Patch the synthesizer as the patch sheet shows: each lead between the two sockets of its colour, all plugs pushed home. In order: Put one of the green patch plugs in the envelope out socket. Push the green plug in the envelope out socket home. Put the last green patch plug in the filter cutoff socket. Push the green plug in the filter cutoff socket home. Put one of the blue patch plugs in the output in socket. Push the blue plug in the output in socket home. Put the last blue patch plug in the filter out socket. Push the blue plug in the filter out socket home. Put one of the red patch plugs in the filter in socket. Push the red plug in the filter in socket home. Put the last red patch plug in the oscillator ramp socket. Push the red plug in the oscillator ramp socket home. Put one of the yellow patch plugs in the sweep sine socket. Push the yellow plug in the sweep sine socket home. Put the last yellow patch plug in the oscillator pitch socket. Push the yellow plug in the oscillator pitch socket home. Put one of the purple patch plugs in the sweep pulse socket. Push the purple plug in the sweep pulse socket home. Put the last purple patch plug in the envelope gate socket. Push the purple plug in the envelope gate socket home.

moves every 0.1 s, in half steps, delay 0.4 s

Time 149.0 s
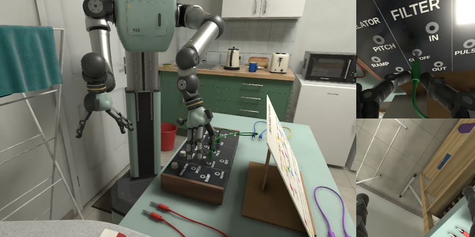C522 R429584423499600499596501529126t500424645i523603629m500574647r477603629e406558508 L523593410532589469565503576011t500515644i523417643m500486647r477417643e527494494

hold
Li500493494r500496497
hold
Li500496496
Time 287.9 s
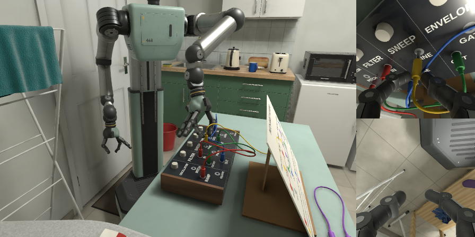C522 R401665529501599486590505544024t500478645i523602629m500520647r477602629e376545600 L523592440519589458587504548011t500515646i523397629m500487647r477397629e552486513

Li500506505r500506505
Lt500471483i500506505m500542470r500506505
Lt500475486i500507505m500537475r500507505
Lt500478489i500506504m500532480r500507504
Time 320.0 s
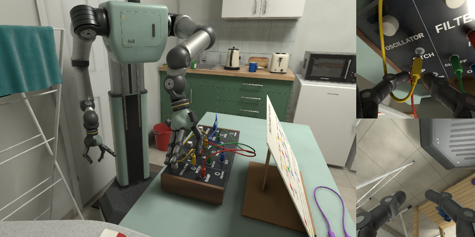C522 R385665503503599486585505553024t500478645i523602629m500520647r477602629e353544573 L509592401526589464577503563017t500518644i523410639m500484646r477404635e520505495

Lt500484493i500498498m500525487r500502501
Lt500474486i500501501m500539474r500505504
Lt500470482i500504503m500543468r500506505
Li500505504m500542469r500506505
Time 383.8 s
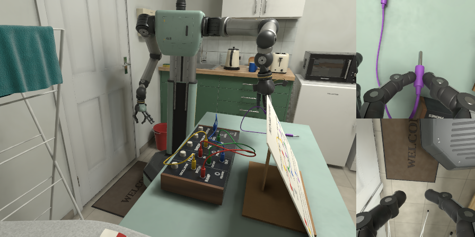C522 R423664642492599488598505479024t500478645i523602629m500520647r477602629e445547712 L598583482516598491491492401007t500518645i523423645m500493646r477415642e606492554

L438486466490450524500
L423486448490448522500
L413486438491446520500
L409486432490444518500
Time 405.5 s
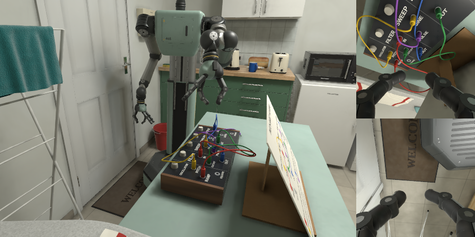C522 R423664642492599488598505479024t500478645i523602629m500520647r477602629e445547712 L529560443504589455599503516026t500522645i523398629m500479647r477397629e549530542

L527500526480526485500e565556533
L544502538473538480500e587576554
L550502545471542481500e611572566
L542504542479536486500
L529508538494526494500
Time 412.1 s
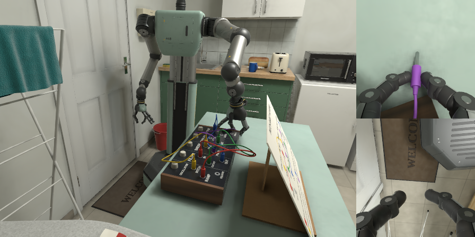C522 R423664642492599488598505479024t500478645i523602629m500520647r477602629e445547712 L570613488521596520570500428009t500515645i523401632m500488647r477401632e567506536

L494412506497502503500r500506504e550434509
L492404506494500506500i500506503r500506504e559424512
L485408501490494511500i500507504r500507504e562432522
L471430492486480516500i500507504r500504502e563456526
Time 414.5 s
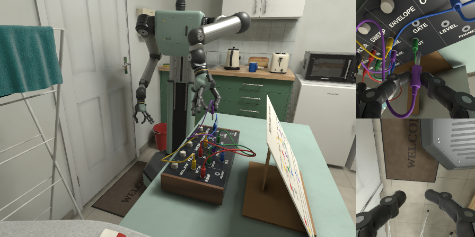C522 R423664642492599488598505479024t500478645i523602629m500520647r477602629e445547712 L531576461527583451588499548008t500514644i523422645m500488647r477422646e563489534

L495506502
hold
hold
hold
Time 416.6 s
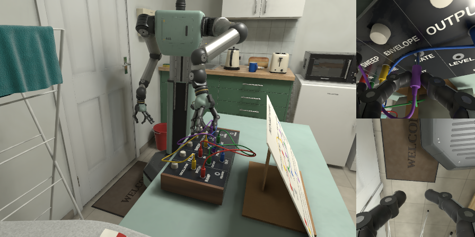C522 R423664642492599488598505479024t500478645i523602629m500520647r477602629e445547712 L531595459522585452587505549008t500514644i523422645m500488647r477422646e562500534

hold
hold
Lt500490496i500498499m500517492r500497498
L497504501t500496498i500488494m500508496r500489494
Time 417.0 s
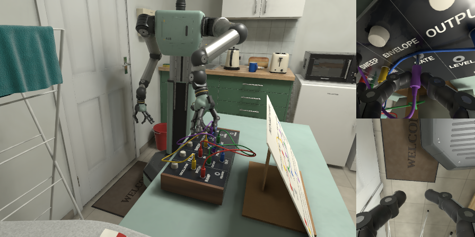C522 R423664642492599488598505479024t500478645i523602629m500520647r477602629e445547712 L531596459522585452587505549008t500514644i523422645m500488647r477422646e562500535

Lt500503500i500482489m500497499r500482489
L497502501t500506501i500484490m500493500r500483489
L497496501504500501500t500506501i500488491m500493500r500487491
L496488501509500503500i500490492r500490492
L496484499511500504500t500502500m500498500
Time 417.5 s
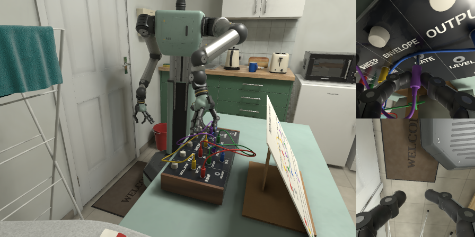C522 R423664642492599488598505479024t500478645i523602629m500520647r477602629e445547712 L531596459522585452587505549009t500515644i523416642m500488647r477416642e562501535

L496486499509500503500
L497490501506500502500
hold
hold
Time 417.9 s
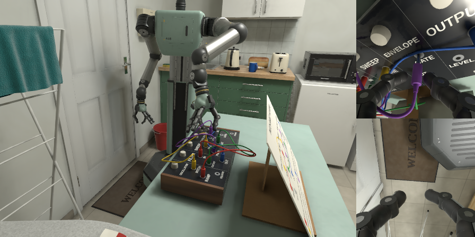C522 R423664642492599488598505479024t500478645i523602629m500520647r477602629e445547712 L531595459521587456587504549021t500520645i523400631m500481647r477400631e562500534

hold
L496500505t500496500m500504500
L495498507t500495500m500505500
Lt500495500m500505500
Lt500495500m500505500
Lt500495500m500505500
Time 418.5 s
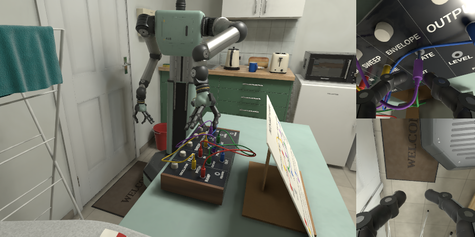C522 R423664642492599488598505479024t500478645i523602629m500520647r477602629e445547712 L531593459519589459587504549022t500520645i523398629m500481647r477397629e561499534

Lt500499500m500505500
Lt500489495i500502502m500517492r500502502
Lt500478488i500506505m500533480r500506505
Lt500469481m500542468
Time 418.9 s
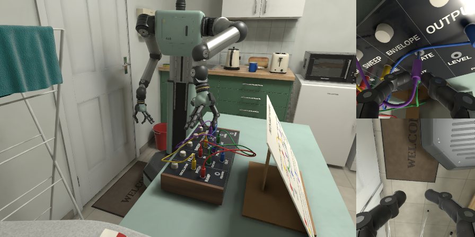C522 R423664642492599488598505479024t500478645i523602629m500520647r477602629e445547712 L530593459519589459587504549012t500516645i523398629m500486647r477397629e562498534

L499500502i500506505m500541470r500506505
Li500506505m500542469r500506505
Lt500471483i500507505r500507505
Li500507505r500507505
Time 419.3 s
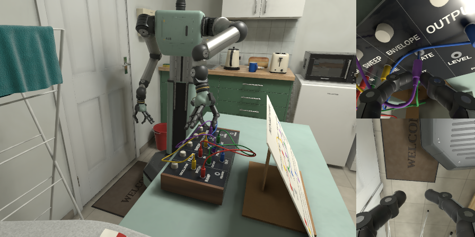C522 R423664642492599488598505479024t500478645i523602629m500520647r477602629e445547712 L530593459519589459587504549008t500514645i523399631m500489646r477399631e562498534

L499504504r500507504
L499508504i500505503r500507504
L499512504r500507504
L499514504i500504502r500507504
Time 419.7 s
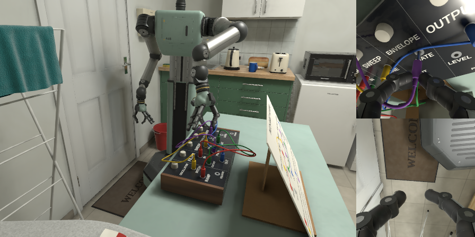C522 R423664642492599488598505479024t500478645i523602629m500520647r477602629e445547712 L530593459519589459587504549006t500513644i523407637m500489646r477406637e562498534

L499516504i500504502r500506503
L499520504
L499522504i500504502
L497522503i500504502r500502501
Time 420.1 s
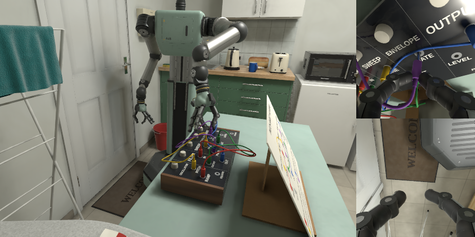C522 R423664642492599488598505479024t500478645i523602629m500520647r477602629e445547712 L530593459519589458587504549006t500513644i523413641m500489646r477415642e562499534

L496520505
L496524505
L497528503
L497530503i500502501m500542470r500501500
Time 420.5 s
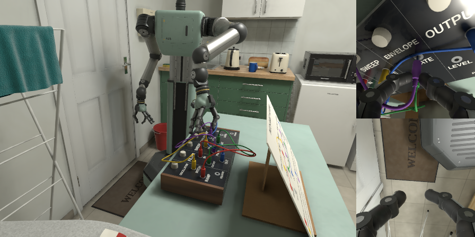C522 R423664642492599488598505479024t500478645i523602629m500520647r477602629e445547712 L531595460520589458587504549006t500513644i523417643m500489646r477420644e562500534

L497534503
L496536505
L497532503
L494526504
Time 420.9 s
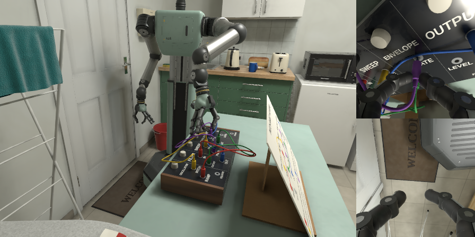C522 R423664642492599488598505479024t500478645i523602629m500520647r477602629e445547711 L531596460520588458587504549006t500513644i523420644m500489646r477422645e561501534

L496526505
hold
hold
L494514504t500484493m500524488
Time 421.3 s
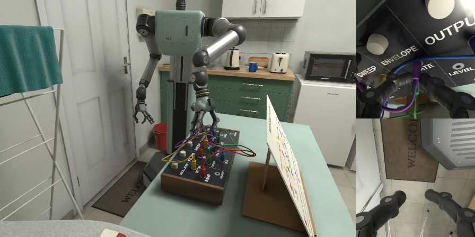C522 R423664642492599488598505479024t500478645i523602629m500520647r477602629e445547711 L531599460520588458587504549006t500513644i523421645m500489645r477423645e561502535

L494506506t500500501m500501500e523492502
L494504506t500501500m500500501e525492502
Lm500499500e526502505
Lt500500499
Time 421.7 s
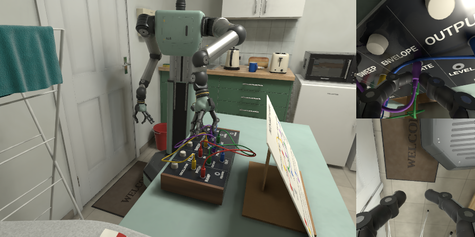C522 R423664642492599488598505479024t500478645i523602629m500520647r477602629e445547711 L531599460520588457587504549006t500513644i523421645m500489646r477423645e561502535

Lt500500499m500499499
Lt500504499i500498499m500495499r500498499
Lt500507499i500488493m500493500r500488494
Lt500508500i500483490m500493501r500483491
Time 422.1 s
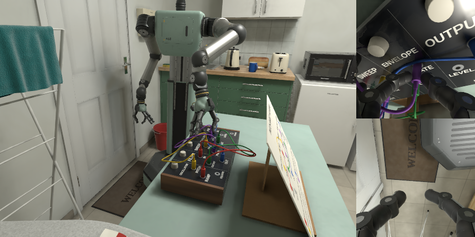C522 R423664642492599488598505479024t500478645i523602629m500520647r477602629e445547712 L530599460520589459587503549011t500516645i523421645m500488646r477423645e561501534

Lt500504501i500483489r500484490
Lt500501501i500488491r500487491
Li500492493r500490492
L496492505
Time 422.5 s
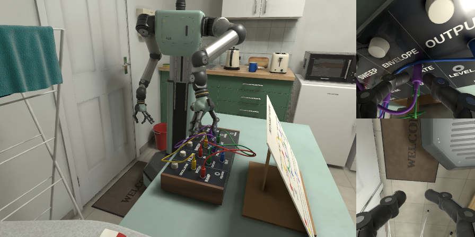C522 R423664642492599488598505479024t500478645i523602629m500520647r477602629e445547712 L530599460519589459587504549019t500520644i523416642m500483646r477417642e561501534

L494474513i500496497
L486454523r500498498
L479436535502500501500
L476420538509500503500
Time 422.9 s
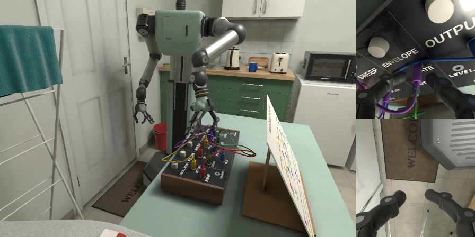C522 R423664642492599488598505479024t500478645i523602629m500520647r477602629e445547712 L530599461520589459587503549025t500523645i523400632m500480647r477400632e561501534

Re514494503 L481406531522500510500e538438507
L483400524532500517500e529418508
L487394519539500522500e518410510
L488394515543500523500e502414513
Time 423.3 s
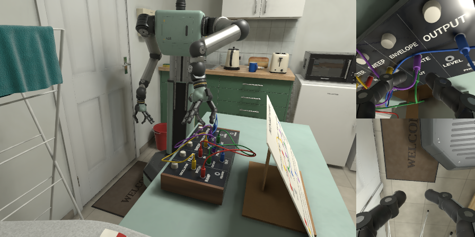C522 R423664642492599488598505479024t500478645i523602629m500520647r477602629e445547712 L527587466519590460587504548025t500522645i523397629m500480647r477398629e564496534

L488390515545500524500e481424512
L490412511536500519500e475448510
L492456506e496482505
L495490502
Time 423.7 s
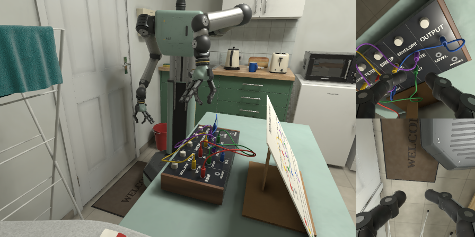C522 R423664642492599488598505479024t500478645i523602629m500520647r477602629e445547712 L524566471506598482587503549025t500522645i523397629m500480647r477398629e564479535

hold
hold
hold
hold
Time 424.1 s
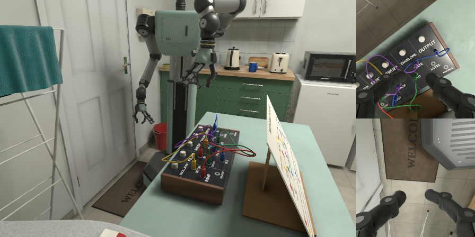C522 R423664642492599488598505479024t500478645i523602629m500520647r477602629e445547712 L523551473496600501587503549025t500522645i523397629m500480647r477398629e556467537

hold
hold
hold
hold
hold
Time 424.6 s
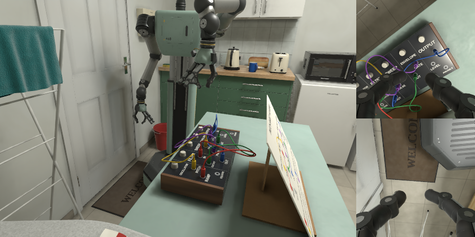C522 R423664642492599488598505479024t500478645i523602629m500520647r477602629e445547712 L523552473496600501587503549025t500522645i523397629m500480647r477398629e556467537

hold
hold
hold
hold
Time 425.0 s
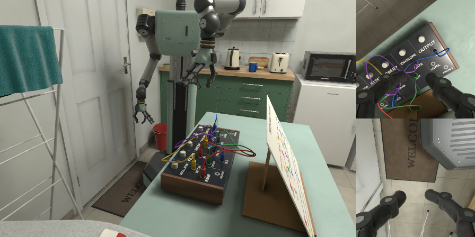C522 R423664642492599488598505479024t500478645i523602629m500520647r477602629e445547712 L523552473496600501587503549025t500522645i523397629m500480647r477398629e556467537

hold
hold
hold
hold
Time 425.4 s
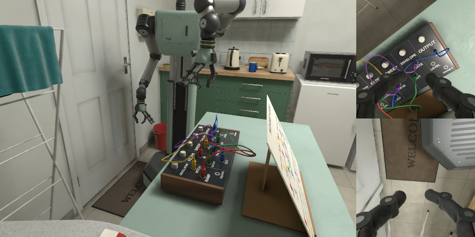C522 R423664642492599488598505479024t500478645i523602629m500520647r477602629e445547712 L523552473496600501587503549025t500522645i523397629m500480647r477398629e556467537

done
